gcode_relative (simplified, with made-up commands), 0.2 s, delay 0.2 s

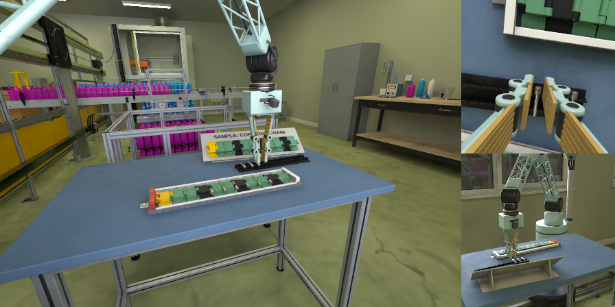R 556 -648 58, 0 0 -100, -1 100 0, 16. Camera -152 -304 324, 91 -29 -31, -31 -95 -3

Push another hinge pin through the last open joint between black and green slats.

G91 G1 X0.6 Y0.7 Z-11.0
